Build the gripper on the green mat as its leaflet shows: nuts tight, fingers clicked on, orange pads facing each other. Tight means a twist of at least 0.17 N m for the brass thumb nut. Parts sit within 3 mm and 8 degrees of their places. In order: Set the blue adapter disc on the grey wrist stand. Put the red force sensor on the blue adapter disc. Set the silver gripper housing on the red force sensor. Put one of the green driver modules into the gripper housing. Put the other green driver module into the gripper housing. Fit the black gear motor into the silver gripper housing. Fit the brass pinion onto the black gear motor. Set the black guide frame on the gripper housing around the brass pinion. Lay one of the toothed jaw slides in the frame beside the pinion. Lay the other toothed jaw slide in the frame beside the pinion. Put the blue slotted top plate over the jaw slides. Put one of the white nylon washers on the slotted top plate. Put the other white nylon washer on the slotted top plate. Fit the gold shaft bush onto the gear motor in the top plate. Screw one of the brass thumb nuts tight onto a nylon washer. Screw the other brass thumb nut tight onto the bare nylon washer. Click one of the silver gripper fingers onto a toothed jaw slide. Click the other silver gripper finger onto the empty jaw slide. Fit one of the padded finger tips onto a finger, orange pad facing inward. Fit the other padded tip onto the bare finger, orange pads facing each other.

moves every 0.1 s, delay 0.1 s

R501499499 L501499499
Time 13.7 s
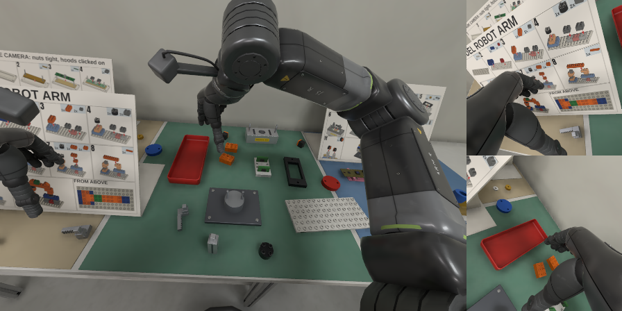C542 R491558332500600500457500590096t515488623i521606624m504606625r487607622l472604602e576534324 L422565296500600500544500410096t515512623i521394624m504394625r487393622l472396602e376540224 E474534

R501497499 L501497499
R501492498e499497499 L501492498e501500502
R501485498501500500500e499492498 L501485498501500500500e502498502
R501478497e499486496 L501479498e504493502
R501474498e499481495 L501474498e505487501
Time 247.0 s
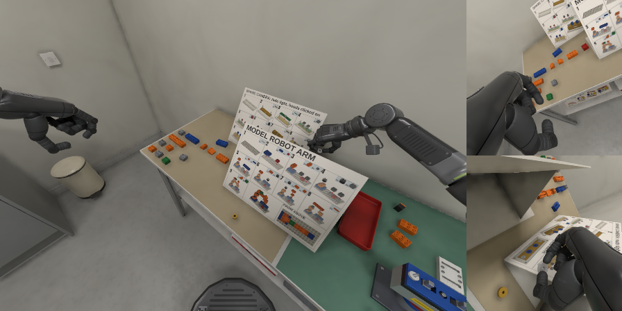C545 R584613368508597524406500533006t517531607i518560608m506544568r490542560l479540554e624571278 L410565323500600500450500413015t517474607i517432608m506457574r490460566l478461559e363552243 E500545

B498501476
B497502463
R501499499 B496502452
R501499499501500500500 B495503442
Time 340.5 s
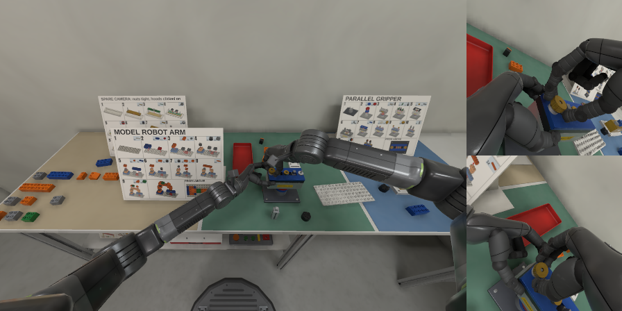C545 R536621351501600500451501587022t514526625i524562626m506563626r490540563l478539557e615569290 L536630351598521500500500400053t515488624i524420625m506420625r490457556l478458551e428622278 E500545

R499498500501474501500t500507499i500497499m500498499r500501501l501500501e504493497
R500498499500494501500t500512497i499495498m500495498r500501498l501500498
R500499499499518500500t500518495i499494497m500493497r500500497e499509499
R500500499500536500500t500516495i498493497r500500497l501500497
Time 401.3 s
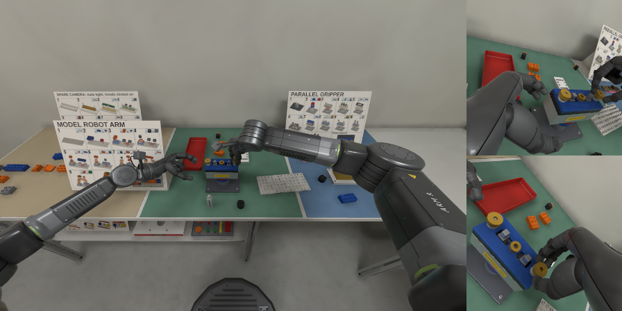C545 R503620363500600500473500596018t515529625i524561626m506561625r490540565l479539559e584571310 L461625355588547499500499400071t515496624i524410625m507410625r490460566l479461560e379593262 E500545

R501499499500553500500r500500497l501501497 L518508521501499490500
R501498499500556500500t502514496r500500497 L519508516501500492500
R501498499500556500500l500500498e447505507 L520506509
R501498498500553499500t502511497i499494498m500496498l500500498e450495506 L519505503
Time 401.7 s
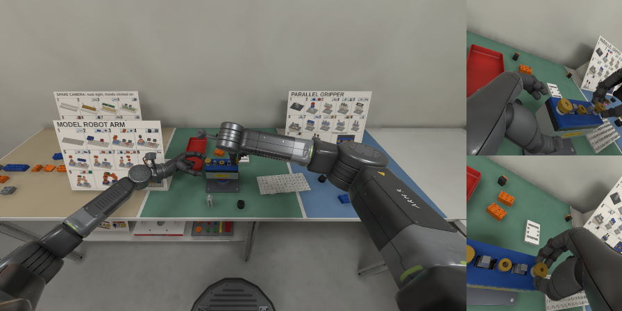C545 R503621363499600500541501591017t514529624i524560625m506561625r490540561l479540555e571573313 L468629363594535500500500400071t515496624i524410625m507410625r490460566l479461560e390606267 E500545

R501498498500532499500t501504499i500498499m500499499r500500501l501500500 L516503500
R501498499500507499500t500499500i500501500m500501500l500500501 L512502498
R501498499500478500500i500501500e520494500 L508500498
R502498499500458500500t500498500i499502500m500501500l500500501 L505499499t500496500i500503500m500503500
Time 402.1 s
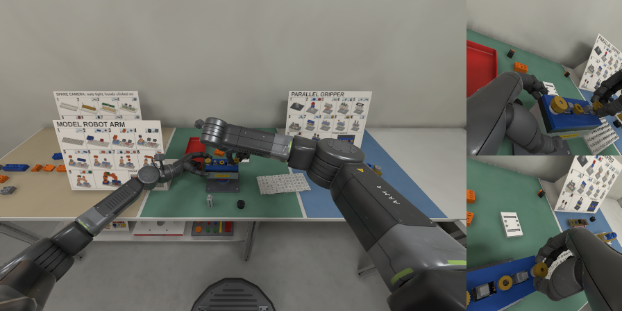C545 R503620363500600500568500573019t513528624i525562626m506563625r490540562l479540555e559572314 L474630363594534500500500400071t515496624i524410625m507410625r490460566l479461560e394608269 E500545

R502499499500447500500t500498500i500502500m500502500 L502499499500500500500t500490500i500508500m500509500
R501499499500444500500t502504500i499497500m500499500r500500504l500500504e549492492 L501499499t500487500i500512500m500512500
R500499499500444501500t502510498i499494498m500496499r500500503l500500503 Lt500488500i500512500m500512500
R500498499500448501500t502515497i498492498m500494498r500501499l500500499 Lt499500500i500499500m500499500l500500499
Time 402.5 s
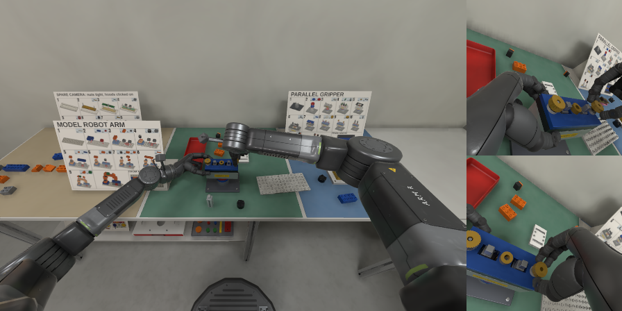C545 R503621363501600500505500600021t514527624i524563626m506563625r490540564l479539558e574570313 L474631363594534500500500400054t515488624i524418625m507419625r490460566l479461560e394608269 E500545

R501499499500468501500t501516496i498491497m500494498r500500497 Lt500494500i499500500m499500500r500500498l500500498
R501498499501493501500t501515496r500500497 Lt501487499i499502500m499502499r500500497l501500497
R500499499500522501500t500512497m500496499r500500497l501501498e486500505 Lt501486499i499505500m500505499
R500499499500542501500t500509498i499492498m500497499l501501498 Lt501485498i500508499m500508499r500500497l501499497
